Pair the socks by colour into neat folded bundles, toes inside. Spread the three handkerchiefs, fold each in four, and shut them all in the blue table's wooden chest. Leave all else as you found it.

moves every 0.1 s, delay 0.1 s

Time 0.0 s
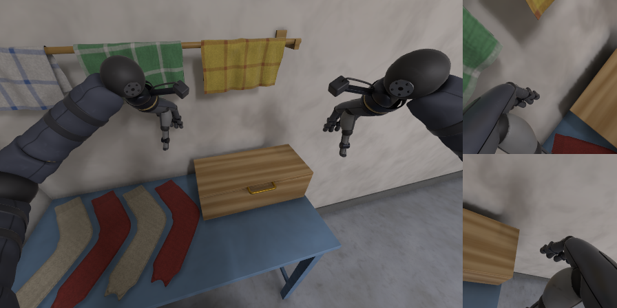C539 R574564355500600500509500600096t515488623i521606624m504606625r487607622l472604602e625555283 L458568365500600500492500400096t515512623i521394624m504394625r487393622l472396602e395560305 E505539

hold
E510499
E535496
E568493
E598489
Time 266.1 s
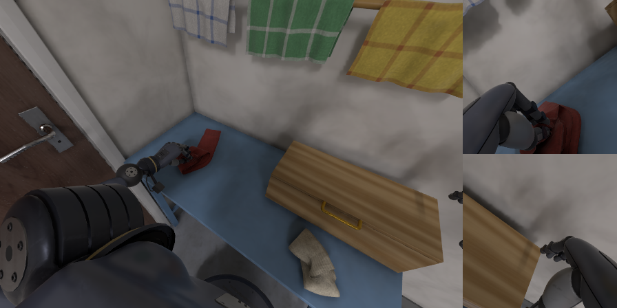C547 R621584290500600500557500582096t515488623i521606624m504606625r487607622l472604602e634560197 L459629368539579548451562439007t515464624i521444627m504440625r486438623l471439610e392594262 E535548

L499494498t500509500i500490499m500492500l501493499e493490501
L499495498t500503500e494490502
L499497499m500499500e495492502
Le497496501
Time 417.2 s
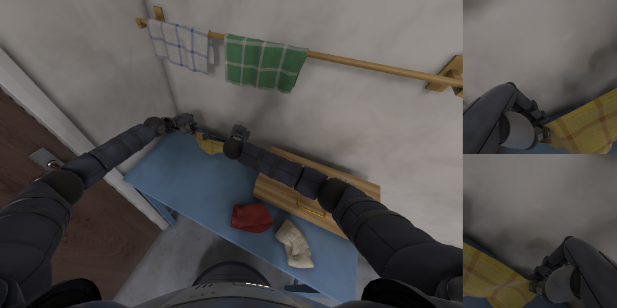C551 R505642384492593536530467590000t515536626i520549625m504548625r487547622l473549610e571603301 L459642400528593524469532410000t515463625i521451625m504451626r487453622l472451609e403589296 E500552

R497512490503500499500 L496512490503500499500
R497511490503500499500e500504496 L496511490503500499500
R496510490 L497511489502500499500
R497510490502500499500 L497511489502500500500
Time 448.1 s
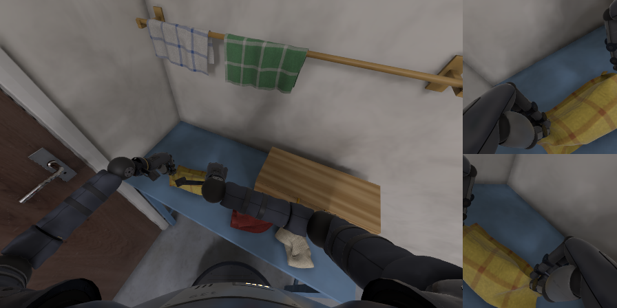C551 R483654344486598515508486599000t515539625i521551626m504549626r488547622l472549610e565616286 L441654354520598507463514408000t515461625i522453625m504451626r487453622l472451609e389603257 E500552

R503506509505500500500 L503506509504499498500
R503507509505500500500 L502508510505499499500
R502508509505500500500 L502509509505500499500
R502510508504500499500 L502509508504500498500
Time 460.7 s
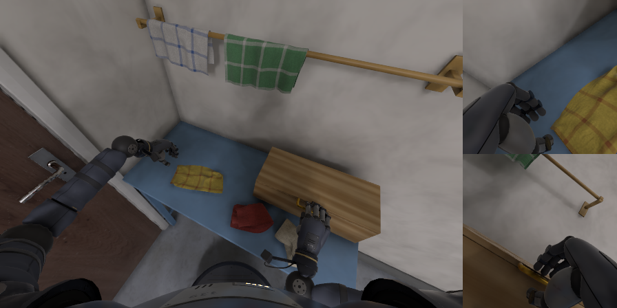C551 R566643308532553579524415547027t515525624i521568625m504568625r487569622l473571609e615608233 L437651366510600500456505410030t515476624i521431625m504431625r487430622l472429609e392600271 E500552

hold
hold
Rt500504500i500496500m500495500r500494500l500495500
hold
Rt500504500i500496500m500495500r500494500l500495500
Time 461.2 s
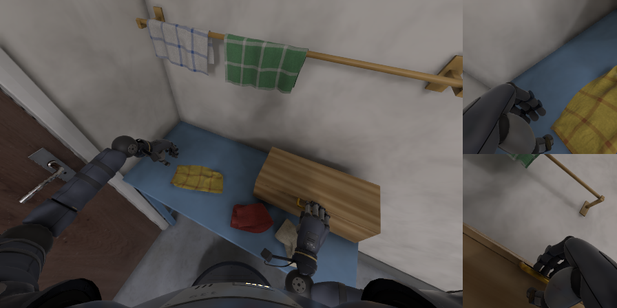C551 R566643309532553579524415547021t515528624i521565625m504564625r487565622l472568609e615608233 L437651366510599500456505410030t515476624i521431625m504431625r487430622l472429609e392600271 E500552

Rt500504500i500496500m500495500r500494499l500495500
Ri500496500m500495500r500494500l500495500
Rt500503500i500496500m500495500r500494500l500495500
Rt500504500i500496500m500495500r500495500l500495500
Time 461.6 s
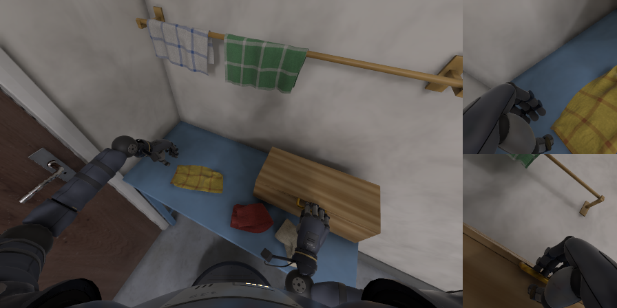C551 R566643309532553579524415547012t515532624i521560625m504558625r487558622l472562609e615608233 L437651366510599500456505410030t515476624i521431625m504431625r487430622l472429609e392600271 E500552

Ri500496500m500495500r500494500l500495500
Rt500504500i500496500m500495500r500499499l500495500
Rt500504500i500496500m500495500l501500500
Rt500504500i500495500l501501500
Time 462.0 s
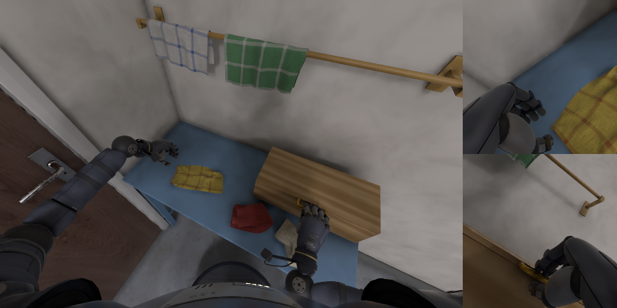C551 R566643309532553579524415547003t515536624i521556625m504553626r487556622l472558610e615608233 L437651366510600500456505410030t515476624i521431625m504431625r487430622l472429609e392600271 E500552

Rt500504500i500499500m500499499
Rt499504500i500500499m500500499
Rt499504500
Rt500502499i500496499m500498499l500499500
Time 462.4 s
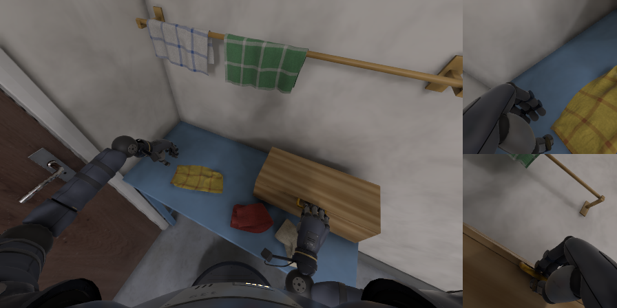C551 R566643309532553579524415547000t515541624i521556625m504553626r487557622l473559610e615608233 L437651366510600500456505410030t515476624i521431625m504431625r487430622l472429609e392600271 E500552

Rt501510496i499491498m500495498r501498499
Rt503519491i499486495m500492496r501497499l500498499
R500499499t503522489i499485494l500498499
R500496499t503521490m501493497
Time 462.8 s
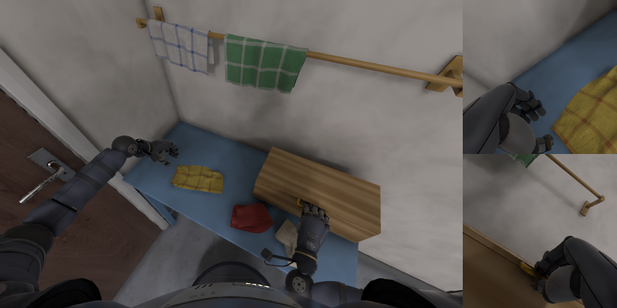C552 R566643309532553579524415548000t515543623i522554625m503550625r488555621l473559609e615608233 L437651366510600500456505410030t515476624i521431625m504431625r487430622l472429609e392600271 E500552

R499493499500501499500r500498499
R499492499t502520491m501495498
R499493499500501500500
R499493499
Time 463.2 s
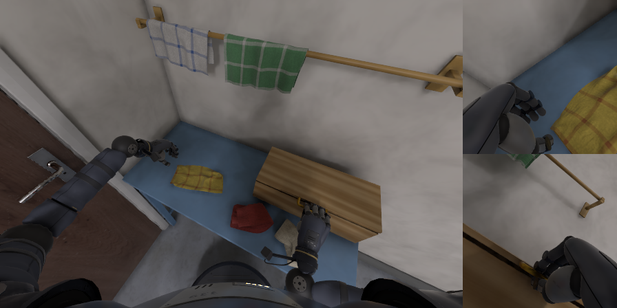C551 R567641309533553578523415548000t516543623i522553625m504550625r488555621l473559609e616608233 L437651366510600500456505410030t515476624i521431625m504431625r487430622l472429609e392600271 E500552

R499493499500501500500
R500493499
R500493499499501500500
R499492499
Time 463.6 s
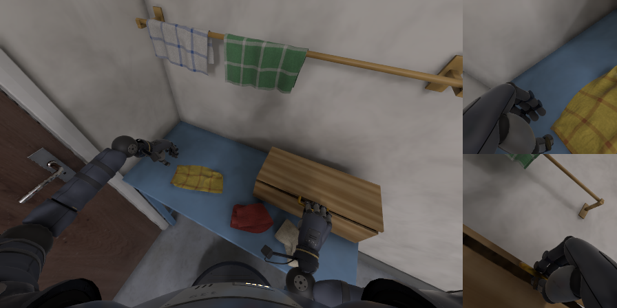C551 R567638310534554577524416549000t516544623i522553625m504549625r488555621l473559609e616607233 L437651366510600500456505410030t515476624i521431625m504431625r487430622l472429609e392600271 E500552

R499492499
R500493499
R499493499500501500500
R499492499t502519491i497486494l501498500
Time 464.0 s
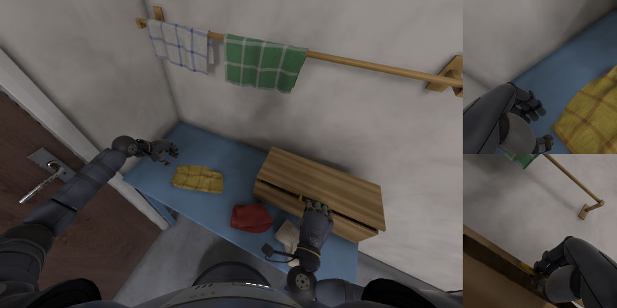C552 R567636310534555576524416549000t516544623i522553625m504549625r488555621l473559609e617607233 L437651366510600500456505410030t515476624i521431625m504431625r487430622l472429609e392600271 E500552

R500492499500501500500
R500493499500501499500
R500493499
R500492499500501500500
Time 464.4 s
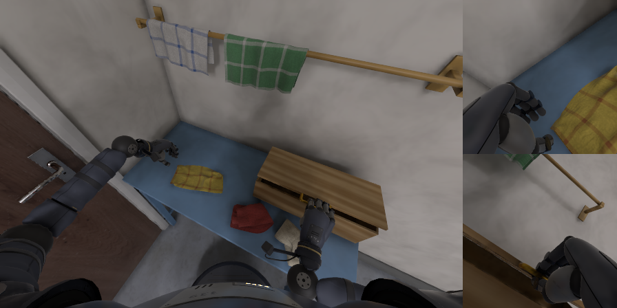C552 R567633310535555576524416549000t515544623i518553625m504549625r488555621l473559609e617607233 L437651366510600500456505410030t515476624i521431625m504431625r487430622l472429609e392600271 E500552

R500492499
R500492499500501500500
R500492500
R500492500500501500500
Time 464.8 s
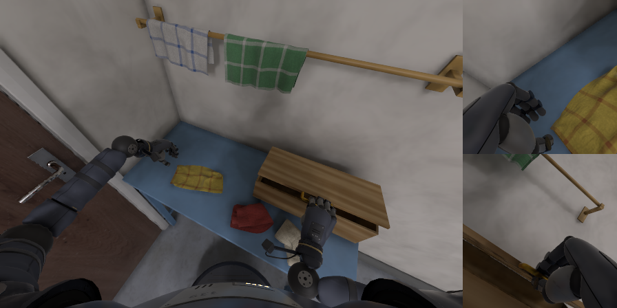C552 R567631311536555575524417550000t515544623i518553625m504549625r488555621l473559609e617606233 L437651366510600500456505410030t515476624i521431625m504431625r487430622l472429609e392600271 E500552

R500492499500502500500
R500493499t502518492m501494497l501497499
R500493500
R500492500
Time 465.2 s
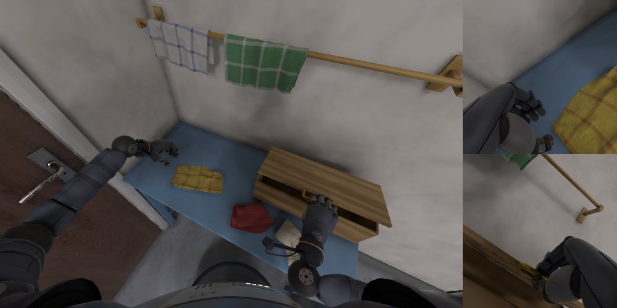C552 R568629311537556574525417550000t515544623i518553625m505549625r488555621l473558609e617606234 L437651366510600500456505410030t515476624i521431625m504431625r487430622l472429609e392600271 E500552

R500492500500501500500
R500492500e501500504
R500492500500501499500
R501492500
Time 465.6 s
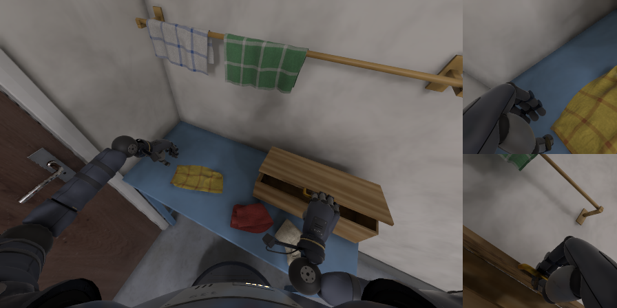C552 R568626312538556574525417550000t515544623i518552625m505549625r488555621l473558609e618606235 L437651366510600500456505410030t515476624i521431625m504431625r487430622l472429609e392600271 E500552

R501492500500501500500t502518492i501487495
R500493500l500499500
R500493500500501500500
R501492500
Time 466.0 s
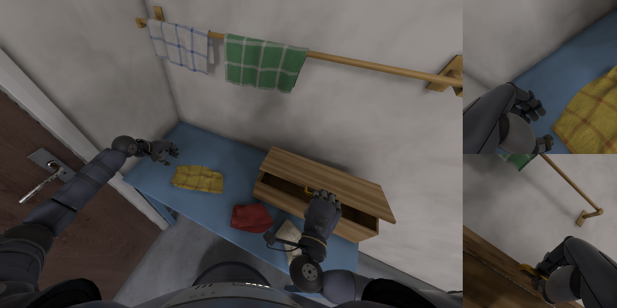C552 R568624313539557573525418551000t515544623i519553625m505549625r488555621l473558609e618606236 L437651366510600500456505410030t515476624i521431625m504431625r487430622l472429609e392600271 E500552

R501492501500501500500l500498499
R500492501
R500493500500502500500
R501493501l501499500
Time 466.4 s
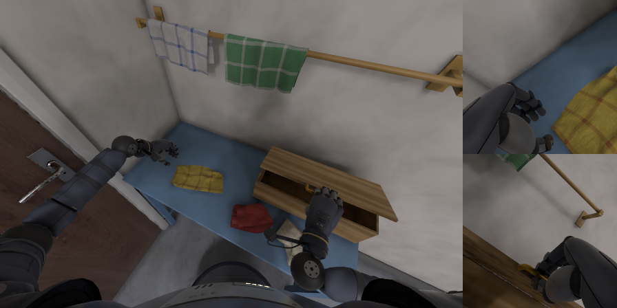C552 R569622314540557572525418551000t515544623i519552625m505549625r488555621l473557609e618606236 L437651366510600500456505410030t515476624i521431625m504431625r487430622l472429609e392600271 E500552

R501492501
R500492501500501499500
R500493501
R501493501
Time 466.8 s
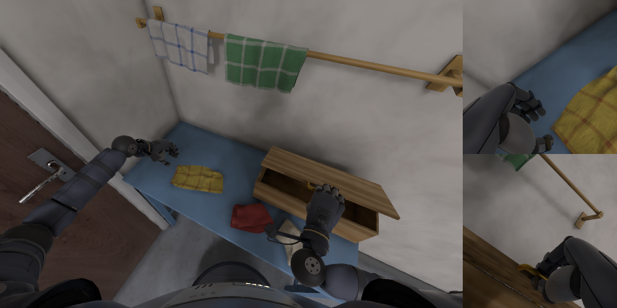C552 R569619315541557571525418552000t515544623i519552625m505549625r488555621l473557609e618606237 L437651366510600500456505410030t515476624i521431625m504431625r487430622l472429609e392600271 E500552

R501493501500501500500
R500493501
R501493501
R501492501500501499500
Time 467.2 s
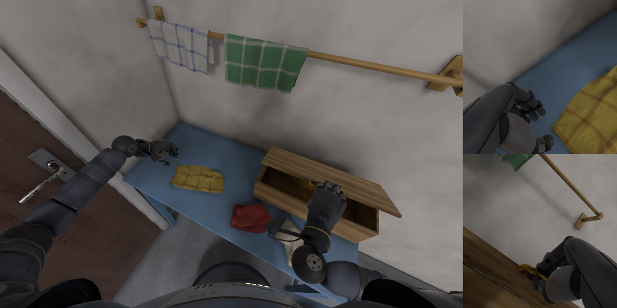C552 R570617316541558570526419552000t515544623i519552625m505548625r488555621l473557609e618605238 L437651366510600500456505410030t515476624i521431625m504431625r487430622l472429609e392600271 E500552

R501492501
R501493501t502517493
R501493501500501500500
R501493501t503521490
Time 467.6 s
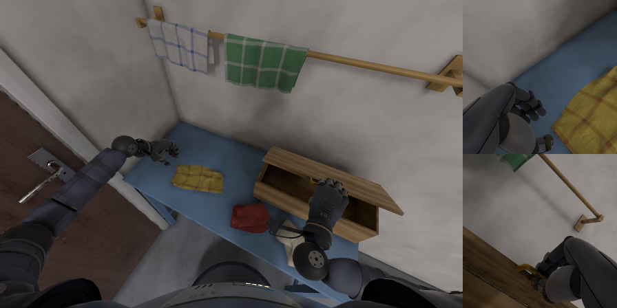C552 R571615317542558570525419552000t515543623i519552625m505548625r488555621l474557609e619605238 L437651366510600500456505410030t515476624i521431625m504431625r487430622l472429609e392600271 E500552

R501493502500501500500l500499500
R501493502
R501493501500502500500
R501493502
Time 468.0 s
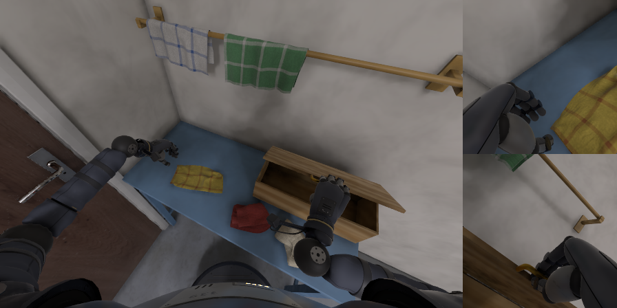C552 R571613319543559569526419553000t515544623i519552625m505548625r488556621l473557609e618606240 L437651366510600500456505410030t515476624i521431625m504431625r487430622l472429609e392600271 E500552

R501493502500501499500
R501493502
R501493502500501500500
R501493501
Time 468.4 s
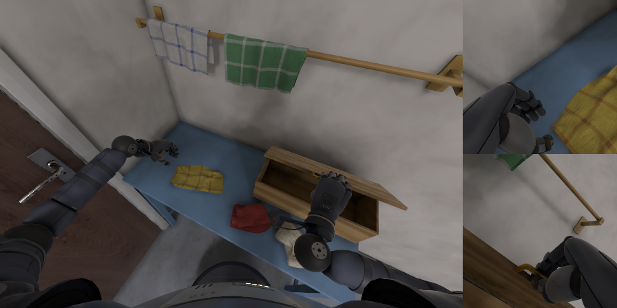C552 R572611320544559568526419553000t515544623i519552625m505548625r488556621l473557609e618606241 L437651366510600500456505410030t515476624i521431625m504431625r487430622l472429609e392600271 E500552

R500495500e500499505
hold
R499497499l499499499
hold
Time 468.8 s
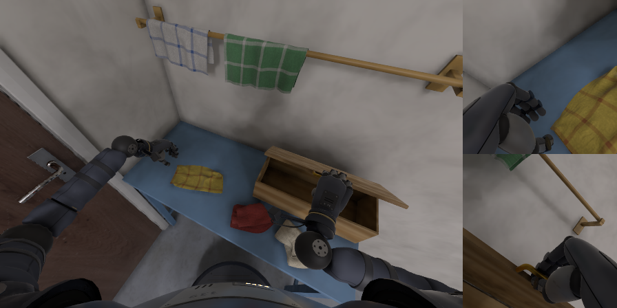C552 R572610321544559568526419553000t515544623i519552625m505548625r488556621l473556609e619605242 L437651366510600500456505410030t515476624i521431625m504431625r487430622l472429609e392600271 E500552

hold
R500496499
R500495501500501499500i500486494l501500500
R501494502
R501493501500501500500i501486494
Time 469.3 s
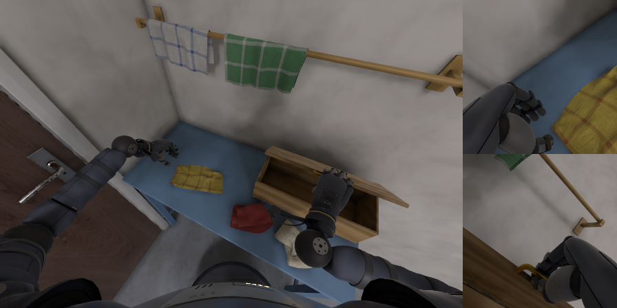C552 R573609322545559567526419553000t515544623i518552625m505548625r488556621l473557608e619605243 L437651366510600500456505410030t515476624i521431625m504431625r487430622l472429609e392600271 E500552

R501493502l500501500
R501493502500501500500
R501493502500501499500i498487494e496504500
R501493502e495504497
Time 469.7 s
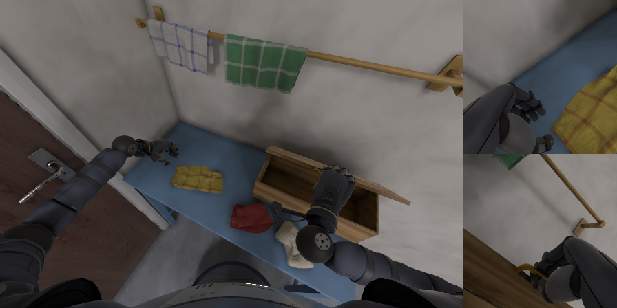C552 R574608323546559566527420553000t516544623i522552625m505548625r488556621l473557608e618605244 L437651366510600500456505410030t515476624i521431625m504431625r487430622l472429609e392600271 E500552

R500494502500501500500e495504498
R501494502500501500500e495504499
R501494502500501499500
R501493502
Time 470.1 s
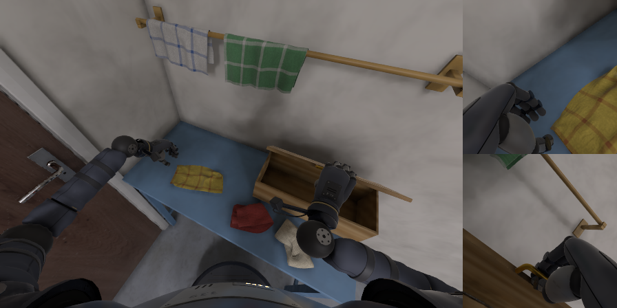C552 R574606325547559565526420554000t515544623i520552625m505548625r487556621l473558608e617607243 L437651366510600500456505410030t515476624i521431625m504431625r487430622l472429609e392600271 E500552

R501493502500501500500
R501494502r500498499
R501494502500501499500
R501493503500501499500
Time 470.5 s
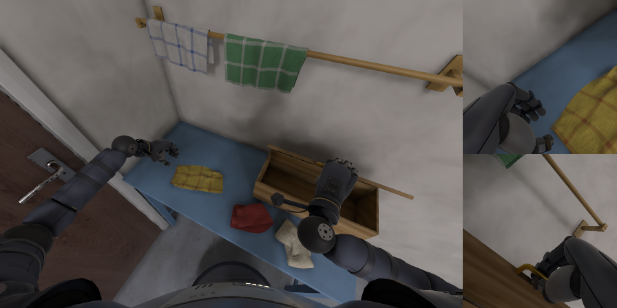C552 R575604326548560565527420554000t515544623i520552625m505548625r487556621l473558608e617607244 L437650366510600500456505410030t515476624i521431625m504431625r487430622l472429609e392600271 E500552

R501493503
R501494502500501500500
R501494502
R501494503500501499500
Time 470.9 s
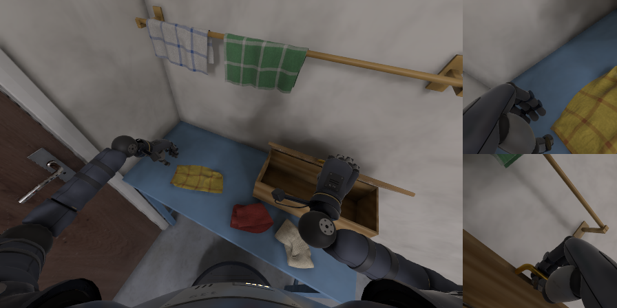C552 R576603328548560564527420554000t515544623i520552625m505548625r487556621l473558608e616607245 L437651366510600500456505410030t515476624i521431625m504431625r487430622l472429609e392600271 E500552

R502494503500501499500
R502494503
R501494503500501500500
R501494503
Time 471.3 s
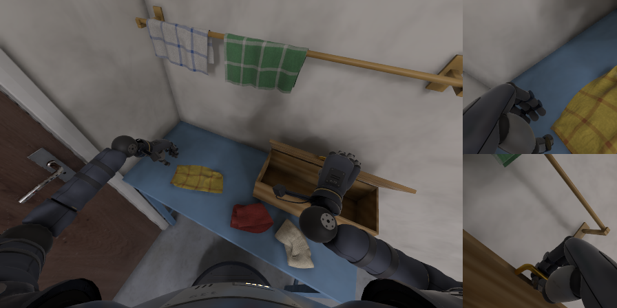C552 R577601330549560563527421554000t515544623i520552625m505548625r487556621l473558608e616607247 L437651366510600500456505410030t515476624i521431625m504431625r487430622l472429609e392600271 E500552

R502494503500501499500
R502494503500501499500
R501494503
R501495503500501500500
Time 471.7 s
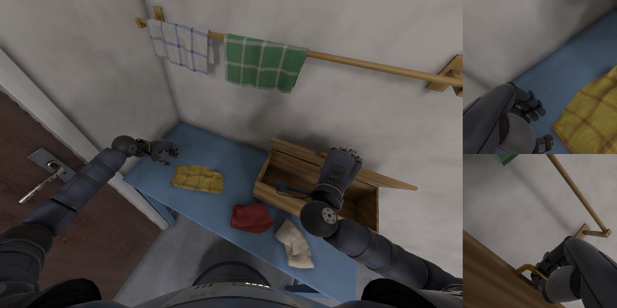C552 R578600332550560562527421555000t515544623i520552625m505548625r487557621l473558608e616607248 L437651366510600500456505410030t515476624i521431625m504431625r487430622l472429609e392600271 E500552

R501495502499501500500
R501495502499501499500
R502495503500501499500
R502494503
